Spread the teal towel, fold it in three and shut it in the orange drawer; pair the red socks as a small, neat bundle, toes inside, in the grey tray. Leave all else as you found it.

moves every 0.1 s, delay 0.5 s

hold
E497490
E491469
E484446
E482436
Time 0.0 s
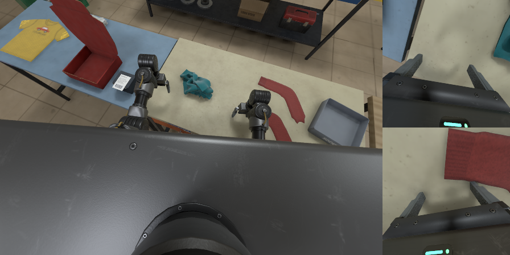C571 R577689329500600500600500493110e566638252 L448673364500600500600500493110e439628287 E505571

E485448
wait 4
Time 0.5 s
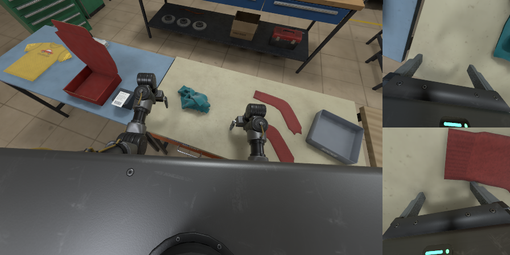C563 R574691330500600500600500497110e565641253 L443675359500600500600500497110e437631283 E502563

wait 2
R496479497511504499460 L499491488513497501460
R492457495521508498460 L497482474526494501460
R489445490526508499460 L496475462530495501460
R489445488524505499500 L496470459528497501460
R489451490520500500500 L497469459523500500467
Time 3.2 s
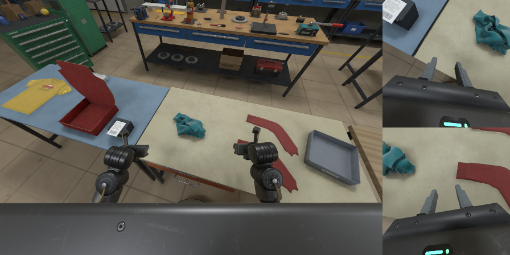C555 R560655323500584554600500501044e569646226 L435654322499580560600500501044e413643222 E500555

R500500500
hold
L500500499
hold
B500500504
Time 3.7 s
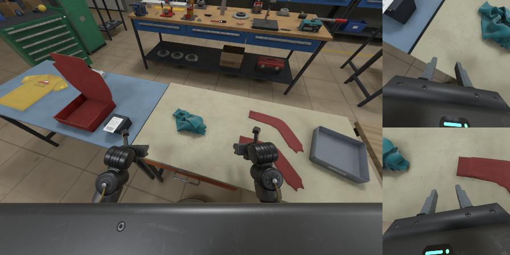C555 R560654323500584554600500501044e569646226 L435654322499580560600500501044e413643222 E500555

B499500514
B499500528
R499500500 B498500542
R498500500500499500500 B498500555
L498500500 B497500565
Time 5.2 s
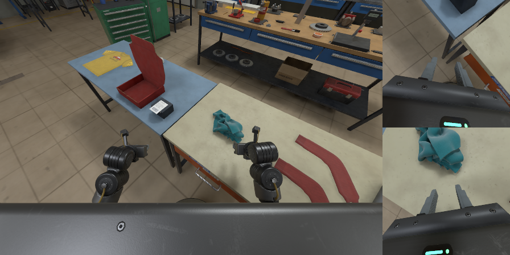C555 R559654323499584554600500502044e569646225 L435654322499580560600500501044e414643224 E500555

L501500501 B503500505
R502500499 L501500501 B514500499
B528500499
B543500499
B553500499
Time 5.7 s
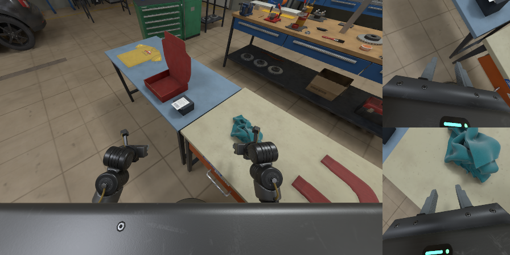C555 R560654324499584554600500502044e569646226 L435654322499580560600500501044e413643222 E500555

B560500499
R500501502 B560500499
B558500499
B550500499
B539500499
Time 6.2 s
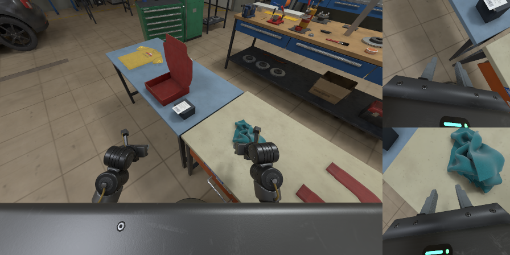C555 R560654324499584554600500502044e568646224 L435654322499580560600500501044e413643220 E500555

B524500500
B510500499
B501500493
B497500483
B497500472
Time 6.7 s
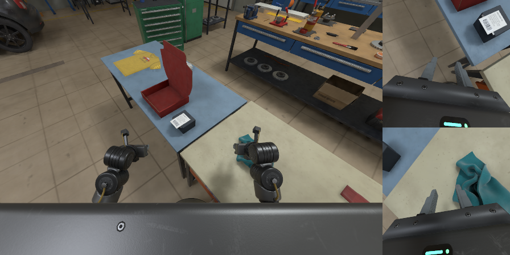C555 R560654323499584554600500502044e568646223 L435654321499580560600500501044e413643219 E500555

R501501502500501500500 L501500502 B497500461
R501501502 L501501503500501500500 B496500451
L501500501 B495500441
R501499497 L502499498 B494500434
B494500428
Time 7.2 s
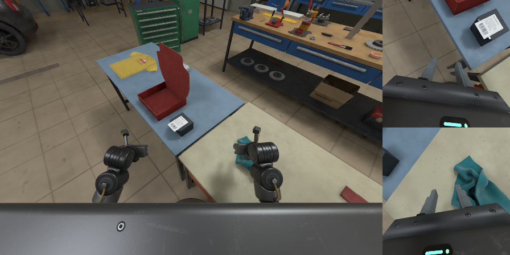C555 R560654324499584554600500502044e568646228 L435654322499580560600500501044e413643222 E500555

B494500423
B494500419
B493500417
B493500416
B493500418
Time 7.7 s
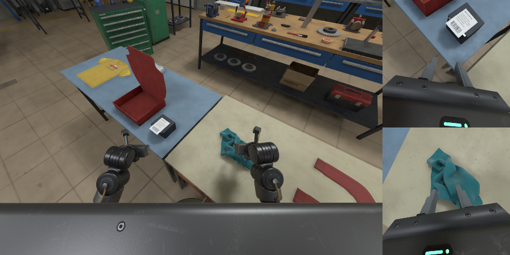C555 R560654323500584554600500501044e568646228 L435654322500580560600500500044e414644220 E500555

B493500421
B494500427
B494500430
B495500439
B496500448
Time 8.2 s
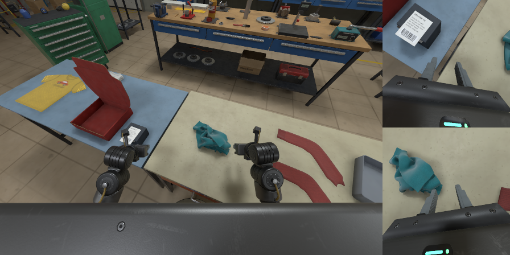C555 R560654323499584554600500501044e568646228 L435654322500580560600500500044e413643220 E500555

B497500458
R499500501 L499500500 B497500467
B498500479
L499500499 B499500490
R499500500 L499500499
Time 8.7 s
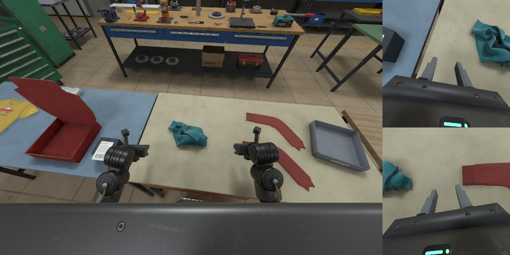C555 R560654323499584554600500501044e568646227 L435654322500580560600500500044e413643221 E500555

hold
hold
hold
hold
R477500501499507510486 L507500518501500500500
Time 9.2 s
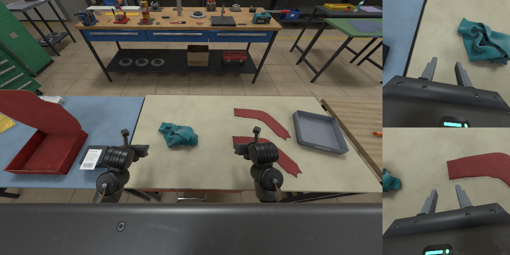C555 R560654323499584554600500501044e569646226 L435654322500580560600500500044e414643222 E500555

R453501503499514520500 L514500536502500500500
R440501505498518524500 L517500547502500500500
R440501505498518524500 L516501547502500500500
R441500504498517525500 L518500546503501500500
R442499503499517525500 L519499544503501500500
R441498504499517525500 L519499543503500499500
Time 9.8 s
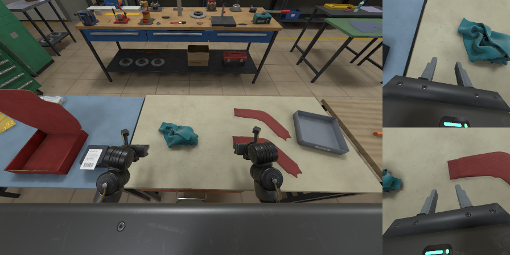C555 R557654324497584554600505498044e567646227 L436654324500580561600500500044e414644224 E500555

R442499505499517524500 L519500544503500499500
R449500506498515522500 L516503539502501500500
R458503505498513518500 L514505534
R462504504499512516500e541473576 L512509528500501500500
R470508506499513513500e527468577 L509515525499501500500
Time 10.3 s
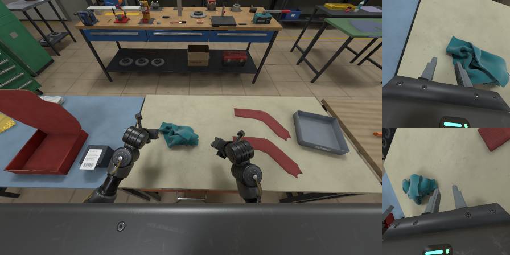C555 R527654325479581555583544467030e561646230 L444654348500577564600501500044e411642249 E500555

R476511509498514511500 L508523521497502500500
R483513512498514508500 L507529517496503500500
R490514514498513505500 L505534512495503500500
R494515515499512503500 L504536510494503500500
R496512513499510502500 L503530508495502500500
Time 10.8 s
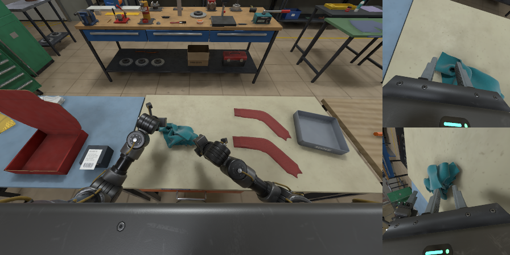C555 R502655328467573560551567447030e586639262 L451656367500575566600501500044e416638265 E500555

R497506508 L502516503
L499504501499500500500
hold
R501499499500500500500 L500499499
hold
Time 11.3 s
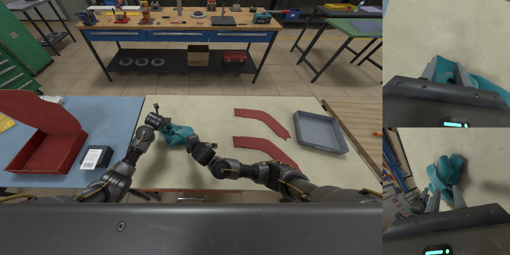C555 R494662335473571566528571435030e582631281 L455672376502580559600501495044e425637271 E500555

R500500500
R498501503
R496501510
R495501515
R495501516
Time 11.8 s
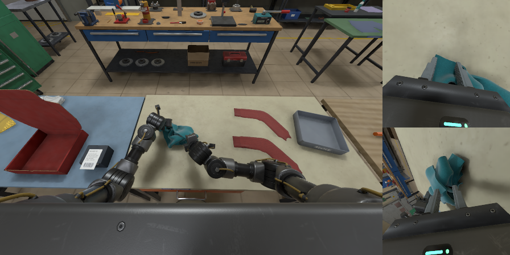C555 R494663337476571566524571433030e579631282 L455676377503582557600500494044e426637272 E500555

R496502511500500500470
R499503503 L501500500
R502504498
R503505495
R502504495
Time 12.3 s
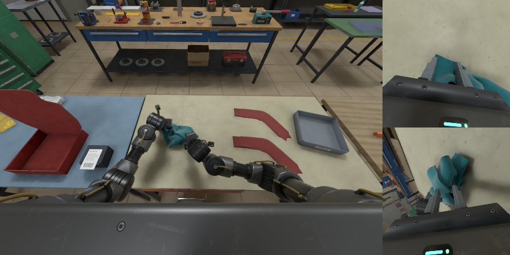C555 R492663340476571566524571433030e576633279 L455676376503582557600500494044e426637272 E500555

hold
hold
hold
R500500500 L500501500
L500503500
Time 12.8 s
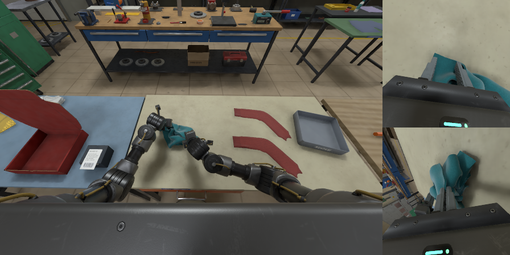C555 R492665342476571566524570433003e575635277 L455676376503582557600500494044e426637272 E500555

L500505500
L499506500
L499506500
L499506500
L500506500
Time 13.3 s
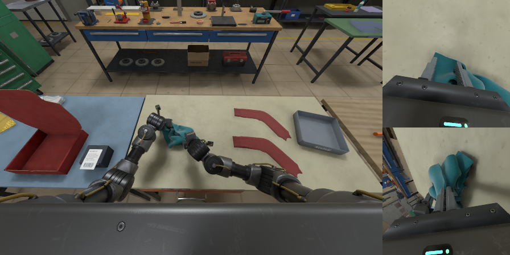C555 R492666341476571566524571433003e575634277 L455676376503582557600500494044e426637272 E500555

L500506500
L500500500
hold
hold
hold
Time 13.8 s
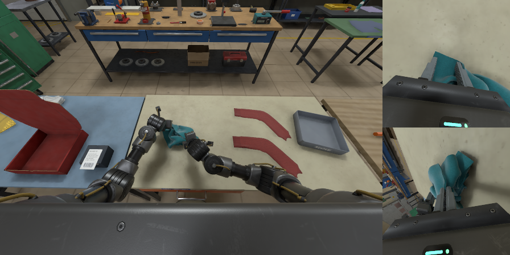C555 R492666341476571566524571433003e575635277 L455679377503582557600500494044e426637272 E500555

hold
hold
L501502500
L501503500500500499490
L501503500500500499490
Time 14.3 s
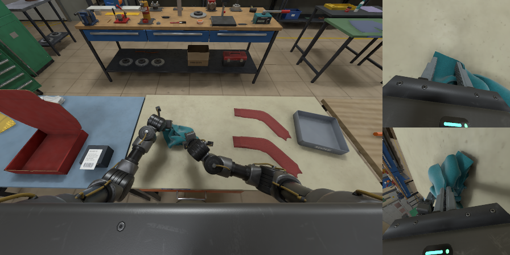C555 R492666341476571566524570433003e575635277 L455679377503582557600500494044e426637272 E500555

L500502500500500500490
L499502500499500500490
L499503500499501500490
L498503500500500500490
L498502500500500500490
L499502500499500500490
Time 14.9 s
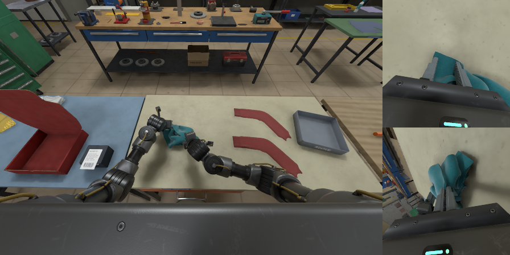C555 R492666342476571566524571433003e575635277 L455679377504582558600500494034e426637272 E500555

L500503500499500500493
L500503500500500500493
hold
hold
hold
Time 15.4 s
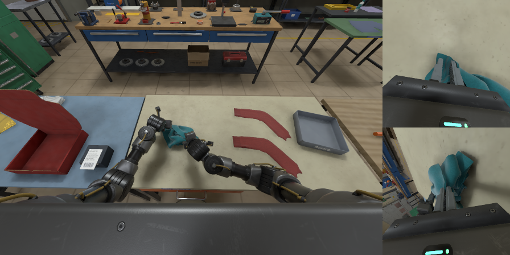C555 R492666342476571566524571433003e575635277 L455679377503582558600500494015e426637272 E500555

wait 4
R505487504504497501504 L502482497504501500497
R511474507508494502500 L504461494510501499500
R514467508511492502500 L506448493513502499500
R514468507511492502500e529490505 L507447492513502499500
R515467511511493502500e529488506 L507448494514502498500
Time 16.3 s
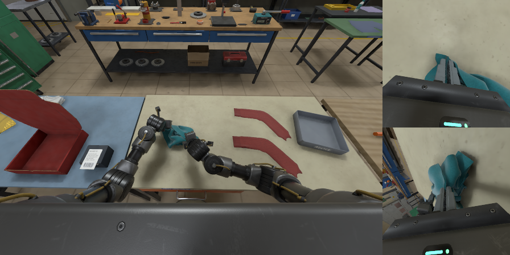C555 R492666342476571566524571433003e575635277 L455679377504582558600500494007e426637272 E500555

R515467515511493501500 L508451497514502498504
R516467520511494501500 L508454502514503498500
R517466524512496501500e524485509 L508455505513503498500
R519465530512497500500 L509457508513504498500
R521464534512498500500 L510459511514504498500
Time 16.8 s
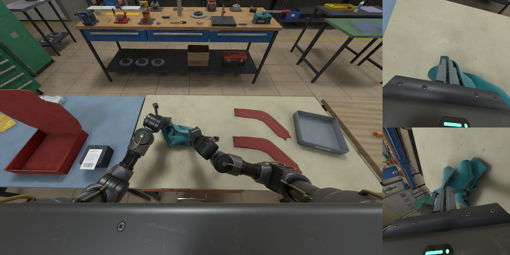C555 R497654344468561572528579446003e585632279 L457661374506572569600500492004e420638267 E500555

R522464539513499500500 L510462514514504497500
R522465540513499500500e517479514 L510464515514504497500e498494511
R522464540513499499500e516478515 L510464516513504497500e498493512
R521463540512499499500e513479515 L510463516513504497500
R519463539512500500500e509481514 L510462516512504498500
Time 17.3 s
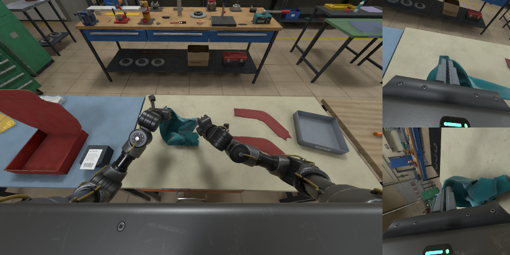C555 R505637355460545580531589465003e598624283 L461637375512553584599499487004e414636269 E500555

R517461537512500500500 L508461517512504498500
R514459534511500500500 L506459519511503498500
R510458532510501499500 L504459521509502498500
R506458529509502499500 L502457522507501499500
R503456528509502500500e493483519 L501456524506501499500
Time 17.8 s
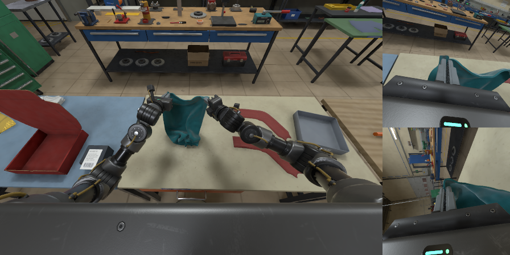C555 R516618376459527587532594486003e606614290 L466618383520531593598499479004e413633275 E500555

R501456527508502500500e493480520 L500456525506501499500
R501454526508501500500 L500455525506500499500
R500454525508501500500 L500454525505500500500
R501455525508502500500 L500455525505500500500
R500455525508502500500e487480519 L500455525505500499500
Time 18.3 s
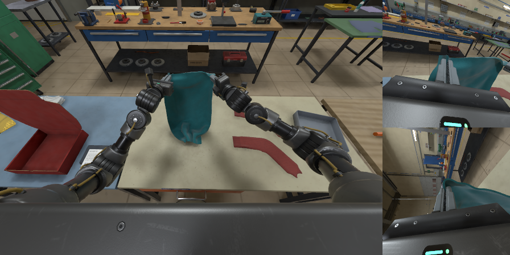C555 R522597394460510591533594504002e606605298 L469597393525514596597500475004e415627285 E500555

R500454526508502500500e487477519 L499455525505500499500
R500454526508502500500e486476518 L500454525505500499500
R500458523507502500500 L500457523505500499500
R500473514505501500500 L500472515
hold
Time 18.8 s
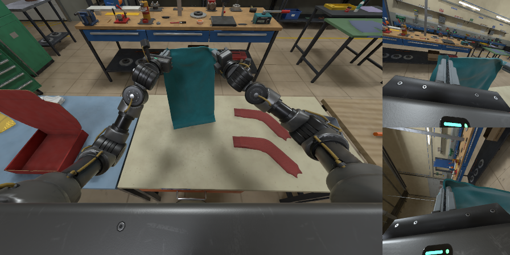C555 R523574407462497593533593516002e601596308 L469574406525504597597502475004e419615300 E500555

hold
R500499499
hold
hold
hold
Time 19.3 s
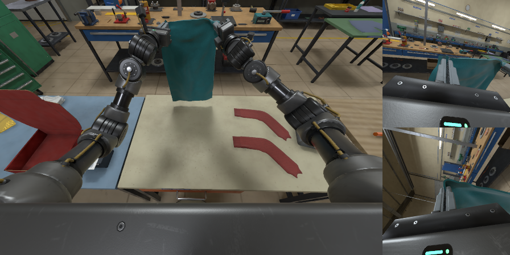C555 R523553419465486593533591526002e594585316 L469553418525496597597502475004e423602311 E500555

R501500499 L499499499
R503500499 L497499499
R506500499 L495500499
R506499500 L494500500
R507499500 L493500500
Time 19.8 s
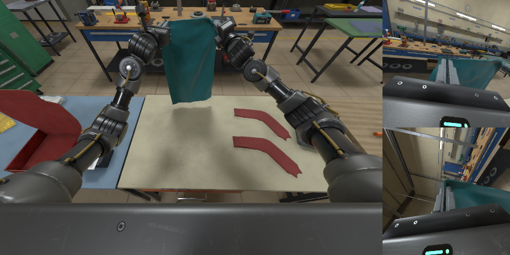C555 R523553420465486593533590527002e594585316 L469553418525496597597502475004e423601311 E500555

R500500500 L500500500
hold
hold
hold
hold
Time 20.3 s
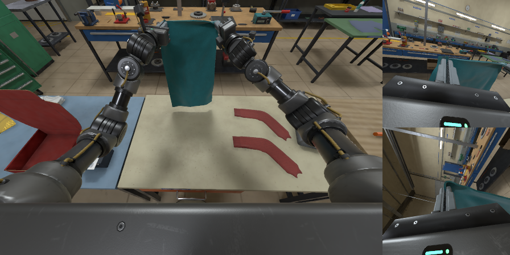C555 R524553419464486592533590527002e595585316 L467553418525496597597502475004e422602311 E500555

hold
hold
hold
hold
hold
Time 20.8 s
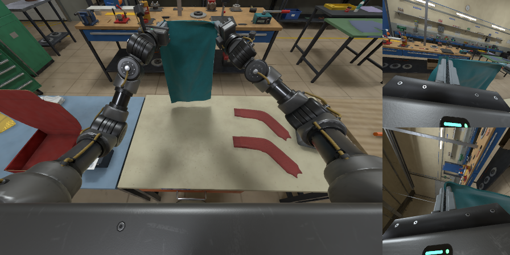C555 R524553419465486592533590527002e595586316 L467553418525496597597502475004e422602311 E500555

hold
hold
hold
hold
hold
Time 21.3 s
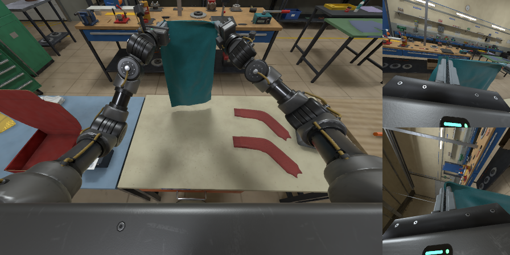C555 R524553419465486592533590527002e595586316 L467553418525496597597502475004e422602311 E500555

hold
hold
hold
hold
hold
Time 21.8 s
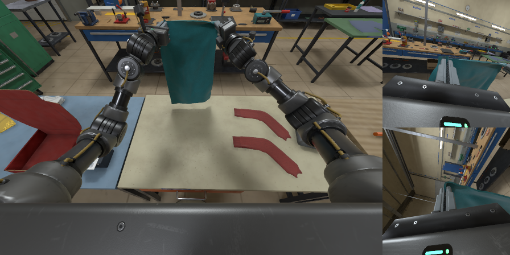C555 R524553419465486592533590527002e595586316 L467553418525496597597502475004e422602311 E500555

hold
hold
hold
hold
hold
